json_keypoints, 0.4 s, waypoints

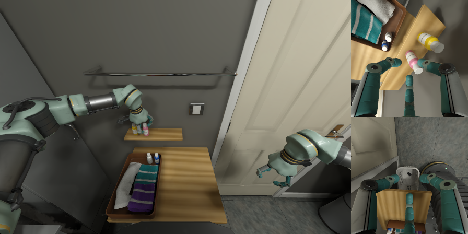R 397 -425 183, 9 0 -100, -86 51 -8, 51, tips 0 -34 147, 29 17 146, -29 17 147. L 628 182 277, 31 0 -95, 49 86 16, 41, tips 0 29 146, 25 -14 146, -25 -14 146. Base. Head 0 35. Camera 115 -2 708, 82 0 -58, 0 -100 0
{"right": {"points": [386.4, -424.3, 302.0, 427.8, -442.7, 185.4, 366.8, -406.4, 179.7], "thumb": [0.0, -33.8, 146.6], "index": [28.9, 16.8, 146.3], "middle": [-29.1, 16.7, 146.5]}, "left": {"points": [591.2, 181.9, 391.0, 643.1, 208.1, 281.7, 613.3, 155.3, 272.1], "thumb": [0.0, 28.8, 146.4], "index": [24.8, -14.1, 146.2], "middle": [-24.9, -14.3, 146.1]}, "base": [0.0, 0.0, 0.000], "head": [0.000, 0.610]}

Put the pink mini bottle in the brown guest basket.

{"right": {"points": [386.4, -424.2, 302.0, 428.1, -442.8, 185.4, 366.6, -406.1, 179.7], "thumb": [0.0, -34.0, 146.6], "index": [29.2, 17.1, 146.3], "middle": [-29.1, 17.0, 146.3]}, "left": {"points": [624.9, 181.3, 383.5, 676.9, 207.5, 274.2, 647.0, 154.6, 264.6], "thumb": [0.0, 28.9, 146.4], "index": [24.9, -14.1, 146.2], "middle": [-24.3, -13.9, 146.2]}, "head": [-0.002, 0.610]}
